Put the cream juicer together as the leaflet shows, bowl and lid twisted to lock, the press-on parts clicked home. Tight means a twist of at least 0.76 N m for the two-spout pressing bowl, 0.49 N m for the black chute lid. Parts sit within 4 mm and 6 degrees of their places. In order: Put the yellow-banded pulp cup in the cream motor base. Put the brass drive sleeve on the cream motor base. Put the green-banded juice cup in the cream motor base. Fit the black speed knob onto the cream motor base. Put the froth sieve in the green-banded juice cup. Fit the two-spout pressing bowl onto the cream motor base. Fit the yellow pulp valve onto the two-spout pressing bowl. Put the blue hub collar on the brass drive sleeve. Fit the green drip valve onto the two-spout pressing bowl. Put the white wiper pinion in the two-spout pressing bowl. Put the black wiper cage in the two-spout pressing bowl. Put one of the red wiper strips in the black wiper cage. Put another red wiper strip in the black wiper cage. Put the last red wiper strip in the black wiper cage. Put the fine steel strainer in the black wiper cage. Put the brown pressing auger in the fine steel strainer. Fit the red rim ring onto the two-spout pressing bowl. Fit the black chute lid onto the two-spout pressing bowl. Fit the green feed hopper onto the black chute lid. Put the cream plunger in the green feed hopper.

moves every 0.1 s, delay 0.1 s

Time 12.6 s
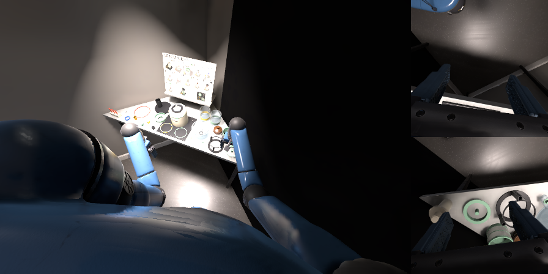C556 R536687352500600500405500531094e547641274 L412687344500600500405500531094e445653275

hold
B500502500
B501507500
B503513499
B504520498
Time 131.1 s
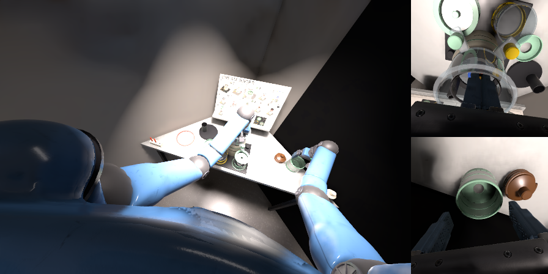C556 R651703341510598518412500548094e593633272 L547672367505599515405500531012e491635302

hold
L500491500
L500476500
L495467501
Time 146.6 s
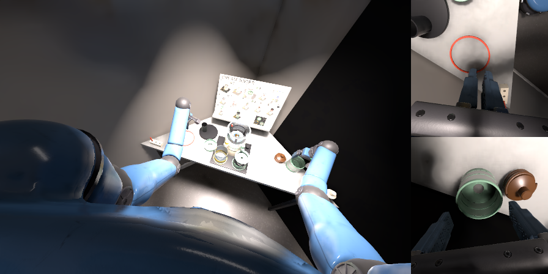C556 R651703341510598518412500548094e593633272 L462683386491599507443500418013e458642305

L450515502501493503500
L450516501501493503500
L450516501502494503500
L450516501502494503500
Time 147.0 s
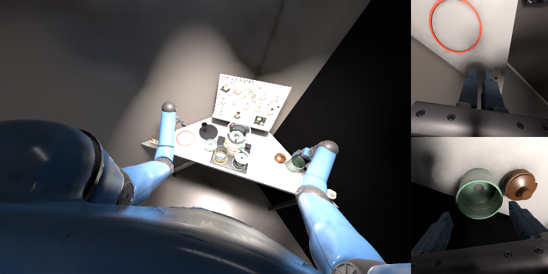C556 R651703341510598518412500548094e593633272 L440690387486599507452500413013e451644303

L449516501501493503500
L450516502501493503500
L450516502502494503500
L451516502502494503500
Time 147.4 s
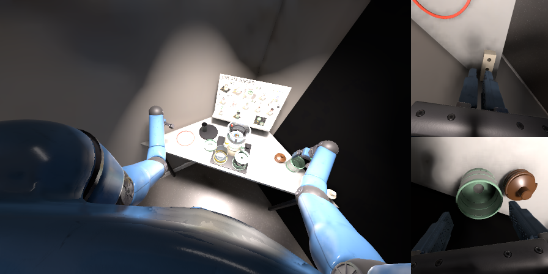C556 R651703341510598518412500548094e593633272 L417698387482598507461500408013e444643304

L457516501501496502500
L465514501500498501500
L480509501
L494502500
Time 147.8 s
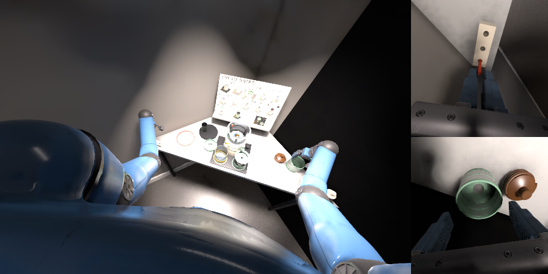C556 R651703341510598518412500548094e593633272 L399704388479598507466500406013e437640307

L500499500
hold
L501500500501500500509
L500503500
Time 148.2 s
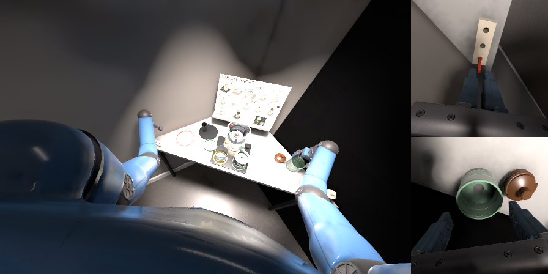C556 R651703341510598518412500548094e593633272 L399705388479597507466500406013e436640308

L499507500
L499508500
L500508500
L500511500
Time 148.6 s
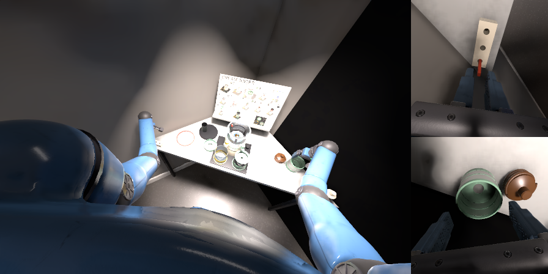C556 R651703341510598518412500548094e593633272 L399708388479597508466500406022e436640308

L500515500
L500515499
L500511500
L500506500
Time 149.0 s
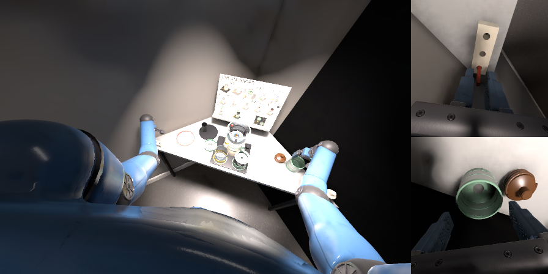C556 R651703341510598518412500548094e593633272 L399714388479597508466500406022e436639309

hold
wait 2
L500499500500500500478
hold
hold
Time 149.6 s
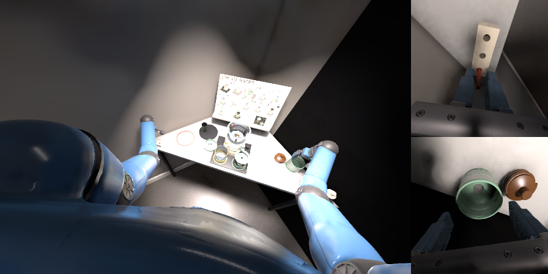C556 R651703341510598518412500548094e593633272 L399715388479597508466500406022e436639309

hold
hold
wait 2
L500499500
L500492500
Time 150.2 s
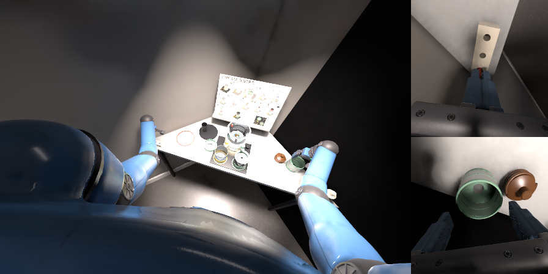C556 R651703341510598518412500548094e593633272 L399715388479597508466500406005e436639309

L500480500
L501468499500503500500
L503459499499510500500
L507454500499515500500
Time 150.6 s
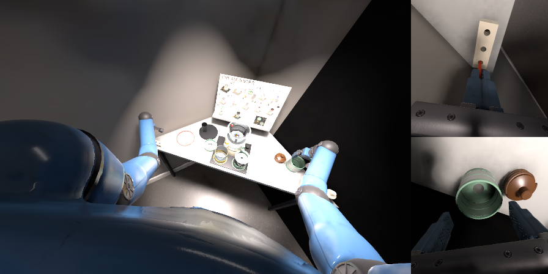C556 R651703341510598518412500548094e593633271 L399706388479597509464501407005e437640307

L513453500500517500500
L520456499500518500500
L526459499499518500500
L531462499499518500500
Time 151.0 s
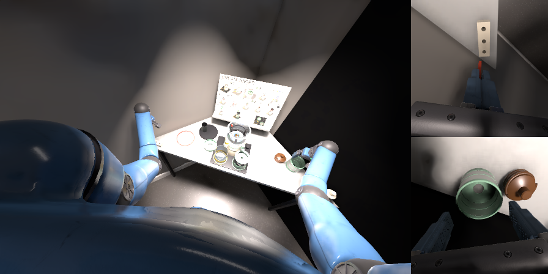C556 R651703341510598518412500548094e593633272 L405686388482597514442501419005e439642304

L536466499500518500500
L539469499500518500500
L541473498499517500500
L544476498500517500500
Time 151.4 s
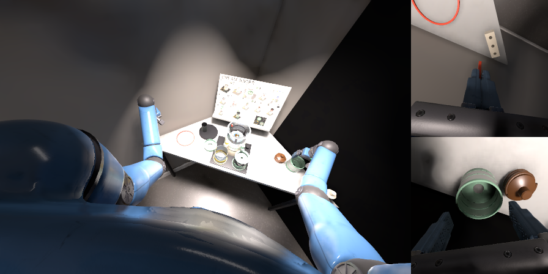C556 R651703341510598518412500548094e593633272 L420670387485597518422500438005e443643304

L545479498502518500500
L546480499503518500500
L546481499505517500500
L546481499507517500500
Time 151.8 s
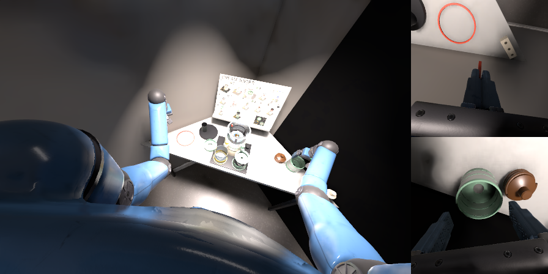C556 R651703341510598518412500548094e593633272 L440660387490597524408500461005e449644304

L547481499507518500500
L547481499506518500500
L547482499506517500500
L547482499505517500500
